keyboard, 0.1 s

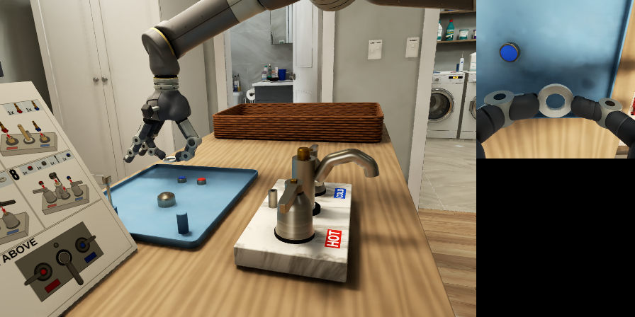R -185 229 818, -6 100 2, -94 -6 34, 31, tips 0 -29 158, 30 107 171, 0 26 160, -30 109 169. Base. Camera 1117, -1 28 96, 100 5 0

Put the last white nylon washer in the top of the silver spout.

> d3 r1 s2 x15
